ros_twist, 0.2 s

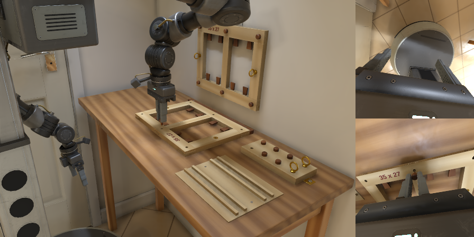R 351 -134 860, 0 0 -100, 12 99 0, 14. L 139 172 540, 11 -15 -98, 0 -99 15, 110. Base. Camera -198 -891 1270, 58 71 -41, 77 -63 0

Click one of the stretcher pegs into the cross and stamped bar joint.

right_twist: {linear: {x: -0.003, y: -0.001, z: -0.042}, angular: {x: 0.00, y: 0.00, z: 0.00}}
right_gripper: {position: 0.000}
left_twist: {linear: {x: 0.000, y: 0.000, z: 0.000}, angular: {x: 0.00, y: 0.00, z: 0.00}}
left_gripper: {position: 0.110}
cmd_vel: {linear: {x: 0.000, y: 0.000}, angular: {z: 0.00}}
